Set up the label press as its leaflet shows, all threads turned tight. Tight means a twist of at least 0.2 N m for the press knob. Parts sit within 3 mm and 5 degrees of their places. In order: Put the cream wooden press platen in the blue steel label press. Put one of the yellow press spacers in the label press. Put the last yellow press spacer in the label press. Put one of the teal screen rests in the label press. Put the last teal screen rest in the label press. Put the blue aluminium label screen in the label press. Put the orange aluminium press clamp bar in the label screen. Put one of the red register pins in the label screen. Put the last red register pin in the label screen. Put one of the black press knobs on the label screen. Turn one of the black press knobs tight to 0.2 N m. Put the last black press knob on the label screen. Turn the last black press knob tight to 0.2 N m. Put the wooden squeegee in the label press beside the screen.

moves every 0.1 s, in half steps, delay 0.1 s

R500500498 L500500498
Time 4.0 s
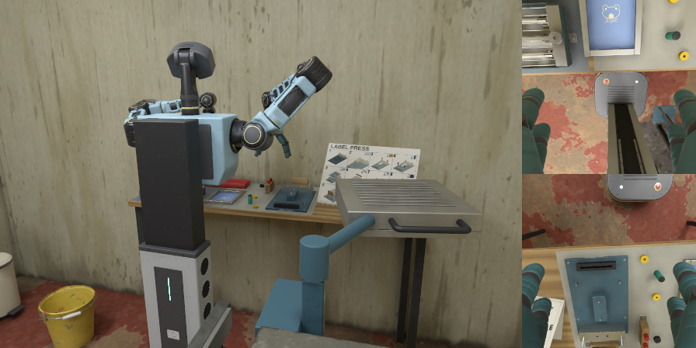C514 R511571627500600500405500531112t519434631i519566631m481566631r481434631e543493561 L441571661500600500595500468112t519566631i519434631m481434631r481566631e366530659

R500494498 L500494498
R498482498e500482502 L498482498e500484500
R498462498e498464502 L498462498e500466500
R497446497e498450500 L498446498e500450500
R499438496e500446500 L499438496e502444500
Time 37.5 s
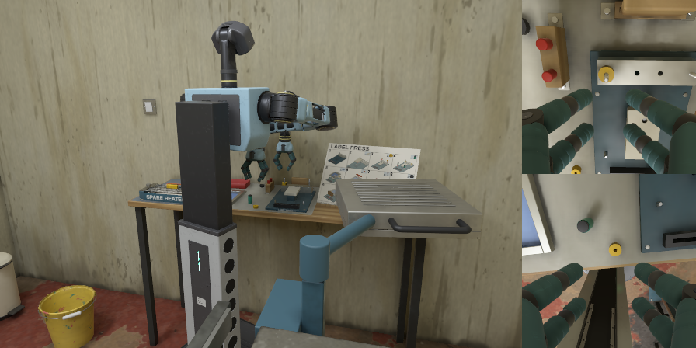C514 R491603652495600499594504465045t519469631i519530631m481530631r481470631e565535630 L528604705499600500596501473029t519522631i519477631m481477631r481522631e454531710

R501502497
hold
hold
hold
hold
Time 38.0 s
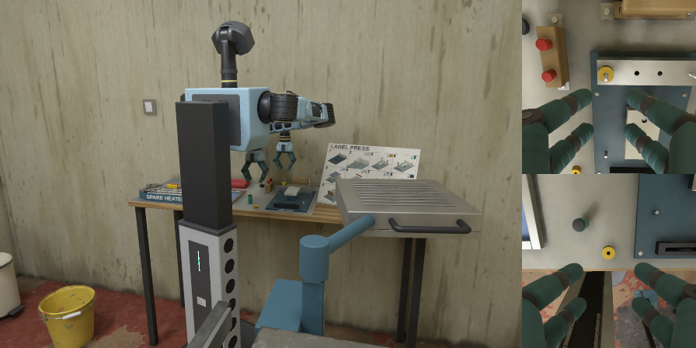C514 R492604651500600500596500473045t519469631i519530631m481530631r481470631e563533632 L528604705499600500596501473029t519522631i519477631m481477631r481522631e454531710

hold
R497500499
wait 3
R498520492492490502500t500504500i500496500m500496500r500504500 L475496505
R499544487484480505500t500509498i500486497m500486497r500514497 L449492511
R498572480474468506500t500503500i500497500m500497500r500503500 L422490520
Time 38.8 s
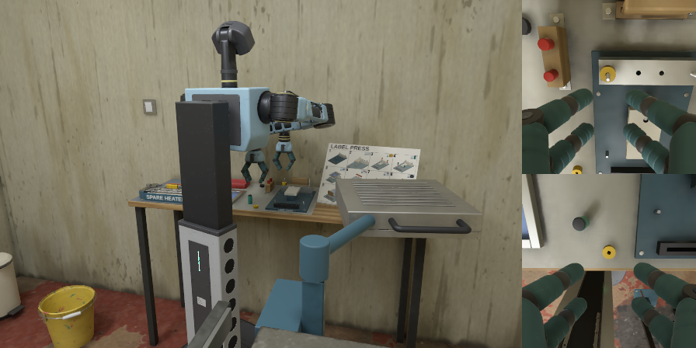C514 R491606651500600498597500475041t519471631i519529631m481529631r481471631e563534632 L527604706499600500596501473029t519522631i519477631m481477631r481522631e454531711

R499588478471462505500t500512497i500481495m500481495r500519495 L405488523
R498586480474466503500t500498501i500504501m500504501r500496501 L394488525
R498570485480476502500 L391486527
R499542491 L391486527500500500500e396480516
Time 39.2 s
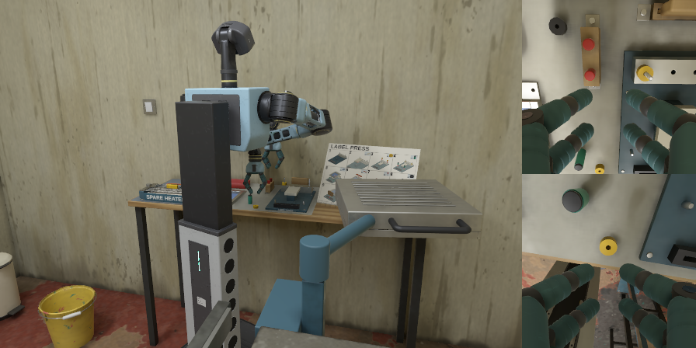C514 R491619648499598482600500494025t519478630i519519630m481519630r481481630e560540633 L511602710500600500596500473029t519522631i519477631m481477631r481522631e440529716

R499520494496494500500 L392486526
L392486526
L391486527
L391488527
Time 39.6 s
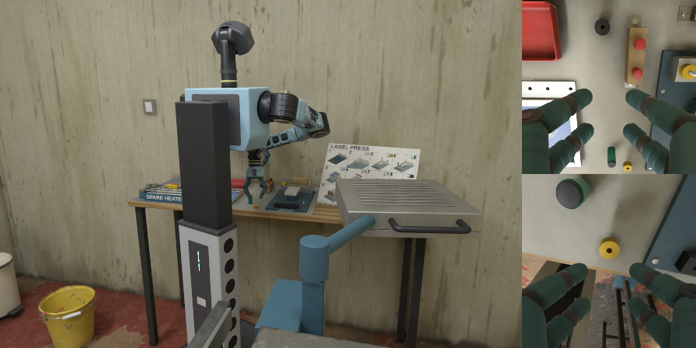C514 R491623647500598478600500498036t519474631i519526631m481526631r481474631e558543633 L494600715501600501596500473029t519522631i519477631m481477631r481522631e422525718

L391488527
L392486526
L394486525
L408488521
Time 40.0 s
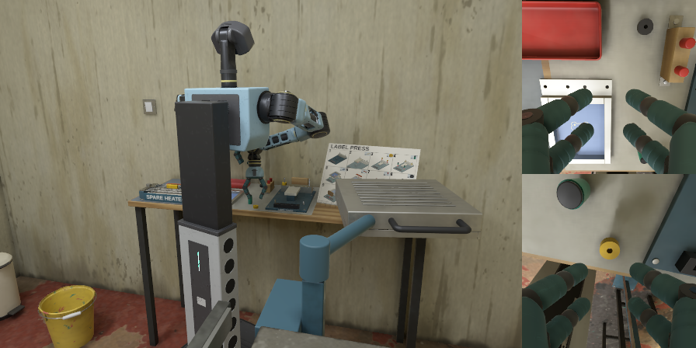C514 R491623647500598479600500498037t519474631i519526631m481526631r481474631e558543633 L475598719500600500596500473029t519522631i519477631m481477631r481522631e403524715

L426490515
L454494508
hold
L493498500
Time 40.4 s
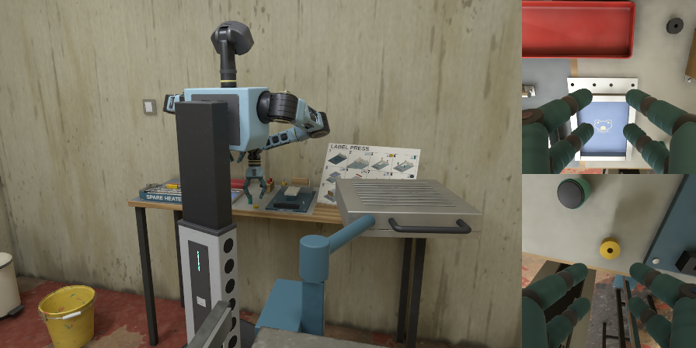C514 R491623647500598479600500498037t519474631i519526631m481526631r481474631e558543633 L464597722500600500596500473029t519522631i519477631m481477631r481522631e391523710

L499498498500500500500
hold
hold
R501516495
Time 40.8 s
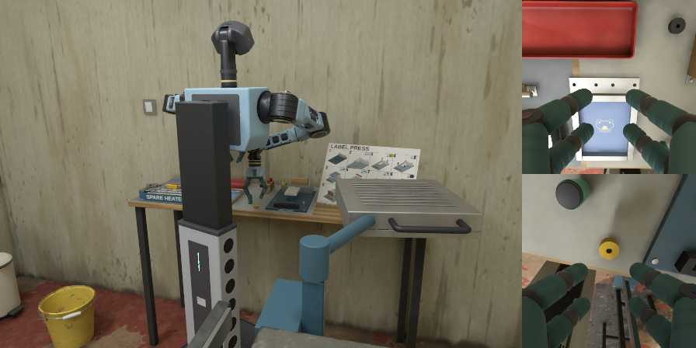C514 R491623647500598479600500498037t519474631i519526631m481526631r481474631e558543633 L463597722500600500596500473029t519522631i519477631m481477631r481522631e390523709

R502532492
R502542492
R501544495
R501544495
